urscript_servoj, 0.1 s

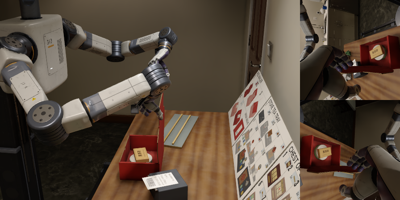R joints 57 42 -45 87 110 -93 -117, 538 -157 323, 31 46 -83, -83 56 0, 46, tips 15 16 124, 21 77 125, 4 77 125, -13 78 122, -28 80 110. L joints 44 52 -31 93 112 -95 -117, 510 247 324, 37 -43 -82, 75 66 0, 46, tips 15 -17 125, 21 -77 125, 4 -77 125, -12 -78 121, -27 -80 109. Torso joints 858. Base. Camera 721 -1237 786, -17 92 -35, 99 17 -2
servoj([0.9884, 0.7255, -0.7925, 1.5151, 1.9266, -1.6223, -2.0433]) # right
rq_move(133) # right
set_thumb([0.015, 0.016, 0.124]) # right
set_index([0.021, 0.077, 0.125]) # right
set_middle([0.004, 0.077, 0.125]) # right
set_ring([-0.013, 0.078, 0.122]) # right
set_little([-0.028, 0.080, 0.110]) # right
servoj([0.7765, 0.9095, -0.5418, 1.6171, 1.9469, -1.6602, -2.0486]) # left
rq_move(134) # left
set_thumb([0.015, -0.017, 0.125]) # left
set_index([0.021, -0.077, 0.125]) # left
set_middle([0.004, -0.077, 0.125]) # left
set_ring([-0.012, -0.078, 0.121]) # left
set_little([-0.027, -0.080, 0.109]) # left
set_torso([0.858])
set_base([0.000, 0.000, 0.0000])

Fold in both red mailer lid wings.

servoj([0.9892, 0.7253, -0.7906, 1.5170, 1.9270, -1.6236, -2.0402]) # right
set_little([-0.028, 0.079, 0.109]) # right
servoj([0.7752, 0.9111, -0.5396, 1.6195, 1.9477, -1.6609, -2.0472]) # left
rq_move(133) # left
set_thumb([0.015, -0.016, 0.125]) # left
set_torso([0.832])
set_base([0.000, 0.000, 0.0003])
